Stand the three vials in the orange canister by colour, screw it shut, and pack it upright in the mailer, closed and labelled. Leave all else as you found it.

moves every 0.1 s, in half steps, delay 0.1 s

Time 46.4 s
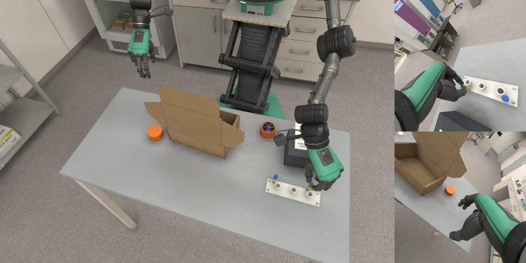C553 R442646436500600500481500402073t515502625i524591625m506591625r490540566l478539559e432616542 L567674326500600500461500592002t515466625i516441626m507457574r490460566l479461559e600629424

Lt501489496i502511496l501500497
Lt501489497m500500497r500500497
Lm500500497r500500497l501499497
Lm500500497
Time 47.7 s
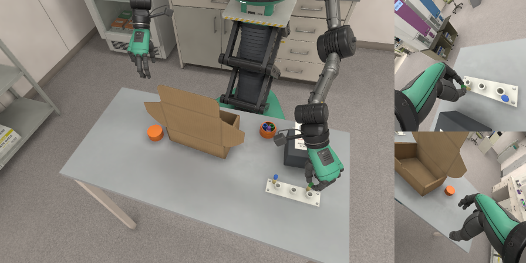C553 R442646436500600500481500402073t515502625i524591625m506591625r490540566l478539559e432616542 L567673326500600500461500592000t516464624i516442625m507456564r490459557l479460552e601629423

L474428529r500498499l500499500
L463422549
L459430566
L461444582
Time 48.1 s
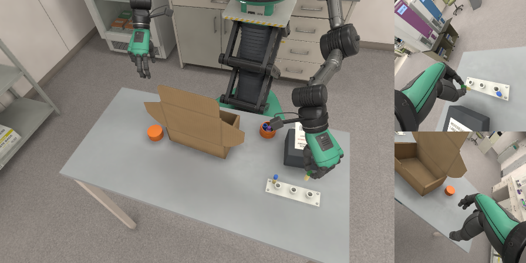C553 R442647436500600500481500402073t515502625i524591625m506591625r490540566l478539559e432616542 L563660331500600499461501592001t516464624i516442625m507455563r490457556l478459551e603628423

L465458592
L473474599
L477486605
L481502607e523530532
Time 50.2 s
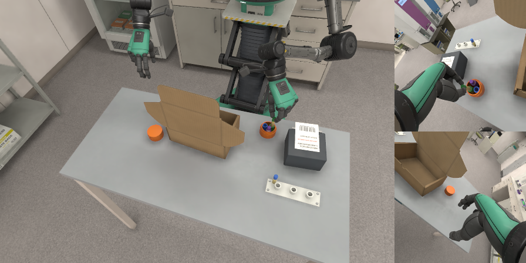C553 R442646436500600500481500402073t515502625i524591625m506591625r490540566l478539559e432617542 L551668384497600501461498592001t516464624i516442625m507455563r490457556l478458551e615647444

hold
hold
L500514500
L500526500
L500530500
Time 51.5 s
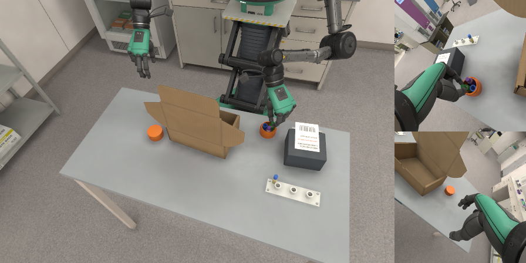C553 R442646436500600500481500402073t515502625i524591625m506591625r490540566l478539559e432617542 L551675384497600500461499592001t516464624i516442625m507455563r490457556l478458551e616648447

Lt500501500i500499500
Lt500502500i500499500
Lt500503500i500499499
Lt500503500i499497500
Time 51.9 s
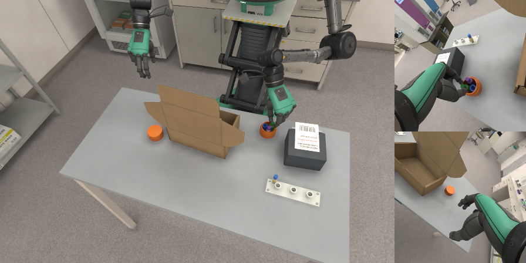C553 R442646436500600500481500402073t515502625i524591625m506591625r490540566l478539559e432617542 L551675384497600501461498592003t515466624i516440626m507455563r490457556l478458551e616648447

Lt500509500i499491500m500501504r500501504l501502502
Ll501503503
Lm500501508r500502507l500502505
hold
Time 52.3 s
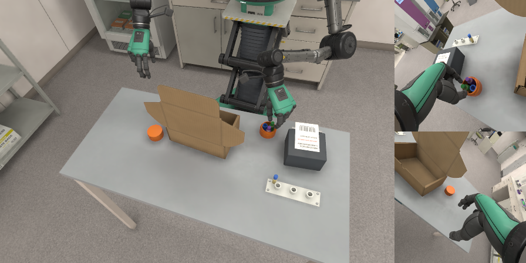C553 R442646436500600500481500402073t515502625i524591625m506591625r490540566l478539559e432617542 L551675384497600501461498592013t515473624i516433625m507456566r490458559l479460553e616648447

Lm499500506r500500503l500500503
Lm499501503r500500502
Lm500500502r500500502l501500502
Lm500500502
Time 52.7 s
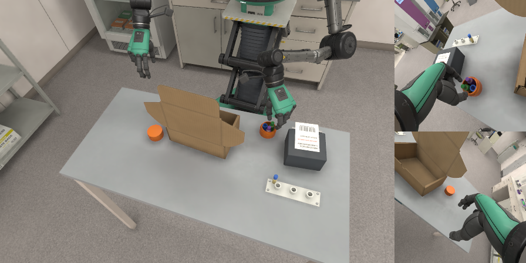C553 R442646436500600500481500402073t515502625i524591625m506591625r490540566l478539559e432617542 L551675384497600501461498592016t515475624i516431625m506457573r490459564l478461557e616648447

Lr500500502l501500502
Lr500501501
L499486498500504500500l500500501
L498464494500510500500
L497452485500518500500
L496460478500528500500
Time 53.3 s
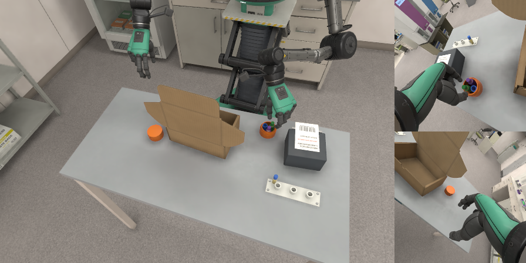C553 R442646436500600500481500402073t515502625i524591625m506591625r490540566l478539559e432617542 L550672384497600501464498593017t515476624i516431625m506457574r490460566l479461559e616647446

L493472470499534498500
L491478464499536498500e520476476
L488482457500538500500
L484486450500538500500
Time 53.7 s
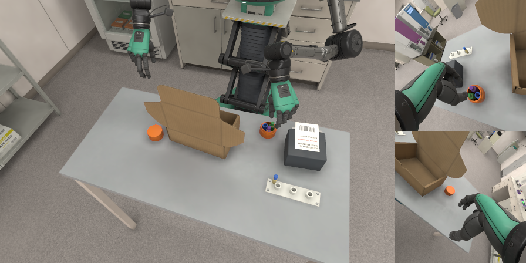C553 R442646436500600500481500402073t515502625i524591625m506591625r490540566l478539559e432617542 L549665378499600500484499599017t515476624i516431625m506457574r490460566l479461559e618643441

L482490441500538500500
L480494435498538501500
L481496430498536501500
L483500426498536501500
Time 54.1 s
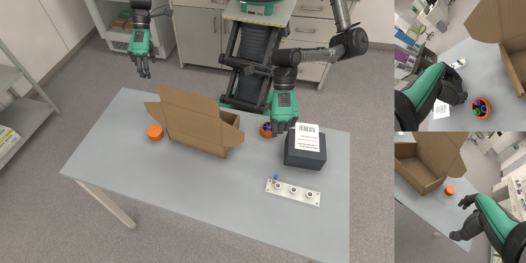C553 R442646436500600500481500402073t515502625i524591625m506591625r490540566l478539559e432617542 L545663367499600501511499599017t515476624i516431625m506457574r490460566l479461559e618639436

L485502422500538500500
L490506418500538500500
L495510417498538501500
L502514414497536500500
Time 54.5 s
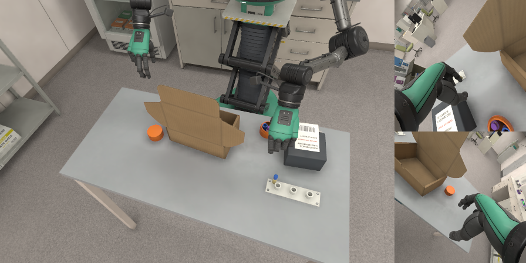C553 R442646436500600500481500402073t515502625i524591625m506591625r490540566l478539559e432617542 L542663352500600501536499593017t515476624i516431625m506457574r490460566l479461559e614634429

L509514420497534500500
L511512430498530501500
L510510453498520501500
hold
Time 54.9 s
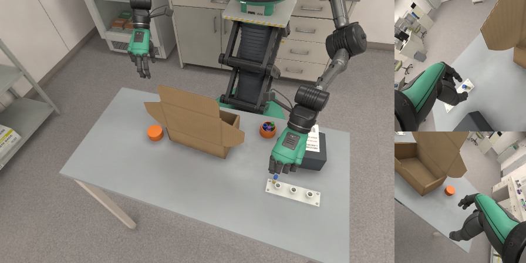C553 R442646436500600500481500402073t515502625i524591625m506591625r490540566l478539559e432617542 L543666336500600501557500582017t515476624i516431625m506457574r490460566l479461559e607627423

L502502496
hold
L500500500500500500500
hold
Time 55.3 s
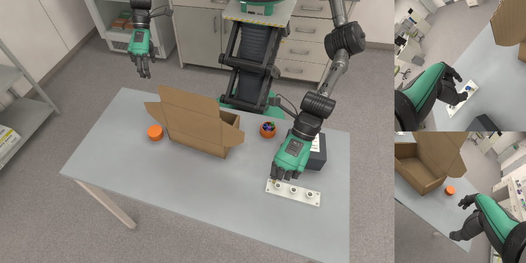C553 R442646436500600500481500402073t515502625i524591625m506591625r490540566l478539559e432617542 L544667333500600500560500580017t515476624i516431625m506457574r490460566l479461559e605626422

hold
L498520501
L497536502
L498542504
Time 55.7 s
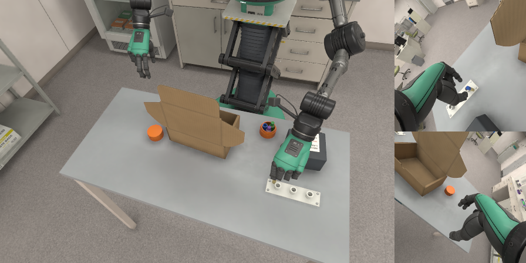C553 R442646436500600500481500402073t515502625i524591625m506591625r490540566l478539559e432617542 L544668333500600500560500580017t515476624i516431625m506457574r490460566l479461559e605626422

L498528501
L500516500
hold
hold
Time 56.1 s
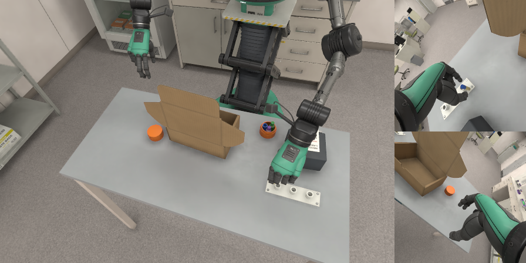C553 R442646436500600500481500402073t515502625i524591625m506591625r490540566l478539559e432617542 L543674333500600500560500580017t515476624i516431625m506457574r490460566l479461559e604628423

hold
Lt500495500i500505500
hold
Li500505500
Lt500496500i500505500
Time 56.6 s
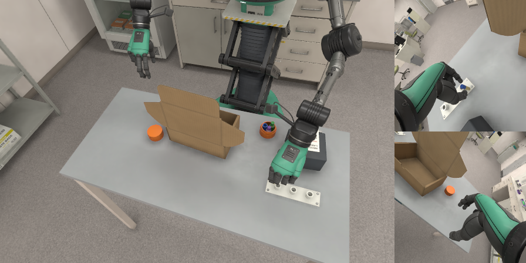C553 R442646436500600500481500402073t515502625i524591625m506591625r490540566l478539559e432617542 L543674333500600500560500580011t515472624i516435626m506457574r490460566l479461559e604628423

Lt500496500i500505500
Li500505500
Lt499496500i500506500
Lt499496500i500506500
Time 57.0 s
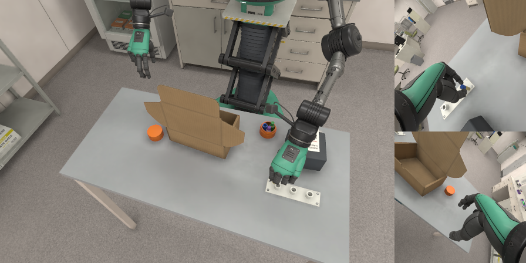C553 R442646436500600500481500402073t515502625i524591625m506591625r490540566l478539559e432617542 L543674333500600500560500580004t516468624i516440626m506457574r490460566l479461559e604628423

Lt500496500i501506500
Lt501497499i501504498
Lt501493498i501508497m500500498r500500498l500500499
Lt502488496i502511495m500500497r500500497l501500497
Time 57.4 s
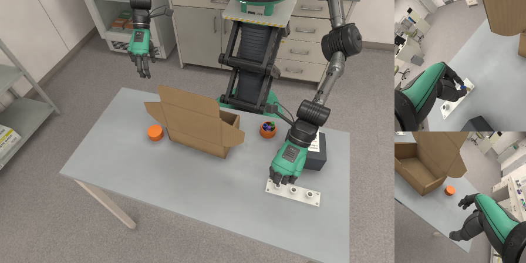C553 R442646436500600500481500402073t515502625i524591625m506591625r490540566l478539559e432617542 L543674333500600500560500580002t515467625i516443626m506457574r490460566l479461559e604628423

Lt501488496
Lt501487496i502512496m500500497r500500497
Lt501488496m500500497r500500497l501499497
Lm500500497
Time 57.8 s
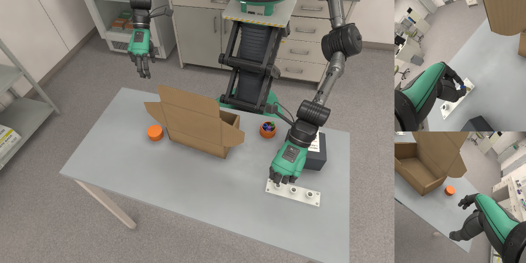C553 R442646436500600500481500402073t515502625i524591625m506591625r490540566l478539559e432617542 L543674333500600500560500580000t515465624i516443626m506457571r490460562l479461556e604628423

Lm500500497r500500497
Lm500500497r500499497l500500498
hold
Lm500500497r500499498l500500498
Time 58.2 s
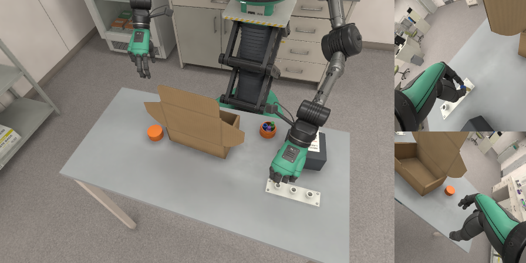C553 R442646436500600500481500402073t515502625i524591625m506591625r490540566l478539559e432617542 L543674333500600500560500580000t515465624i516443626m506456567r490460559l479460553e604628423

L500490500
L500472500m500500497r499499498l500499499
L501450512
L501434532
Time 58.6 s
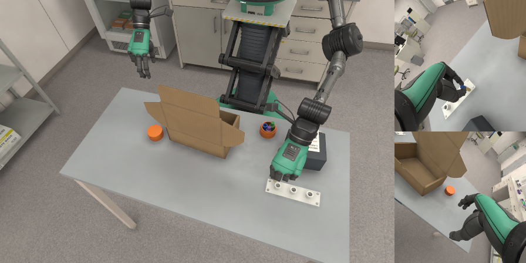C553 R442646436500600500481500402073t515502625i524591625m506591625r490540566l478539559e432617542 L543671333500600500560500580000t515465624i516443626m506456564r490459557l479460552e604628423

L503432555t502489497m500499499r500498499l500499499
L503438576
L507448591e564508523
L505458600
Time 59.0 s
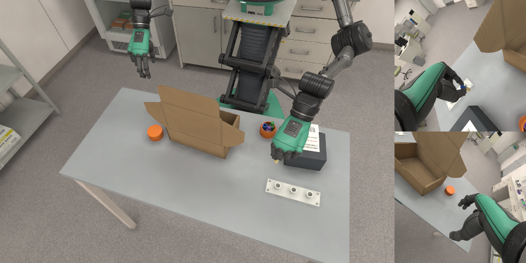C553 R442646436500600500481500402073t515502625i524591625m506591625r490540566l478539559e432617542 L544658345500600499560501580001t515466624i516444626m506455563r490457556l478458551e613629425

L505470603
L503482606
L500498606
L497516606
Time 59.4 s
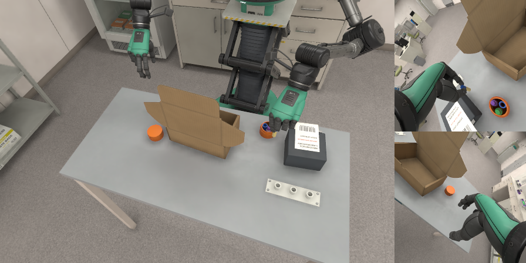C553 R442646436500600500481500402073t515502625i524591625m506591625r490540566l478539559e432617542 L545653365500600499560501580001t515466624i516444626m506455563r490457556l478458551e625631431

L495534595
L493548579
L493550555
L495544531
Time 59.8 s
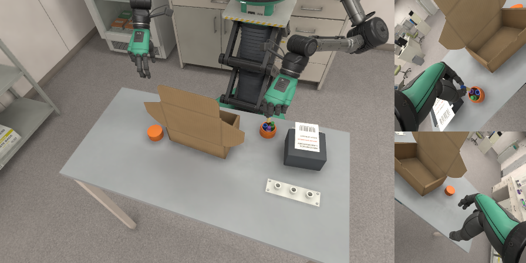C553 R442646436500600500481500402073t515502625i524591625m506591625r490540566l478539559e432617542 L544660383500600499560501580001t515466624i516444626m506455563r490457556l478458551e632634439

L498528514
L499514506
hold
hold
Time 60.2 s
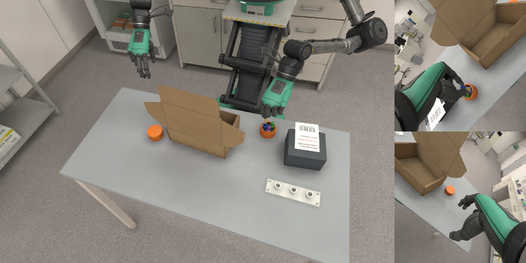C553 R442646436500600500481500402073t515502625i524591625m506591625r490540566l478539559e432617542 L544665386500600500560500580001t515466624i516444626m506455563r490457556l478458551e634636442

L501508494503500500500
L500516490506500501500
L500522490
L499520496
L500514500
